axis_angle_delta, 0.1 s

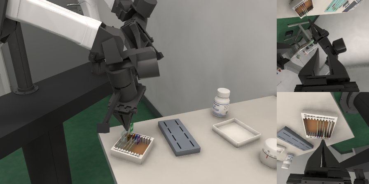R 437 -18 77, -4 40 -91, -99 -15 -2, 0. L 389 125 220, 40 -86 -32, 84 20 51, 22. Camera 760 -473 457, -48 76 -44, 84 54 1

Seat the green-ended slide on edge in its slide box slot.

right position: 0.0 0.1 0.0; rotation: 0.98 0.19 0.03 0.5
left position: 0.0 0.0 0.0; rotation: -0.20 -0.97 -0.15 0.1
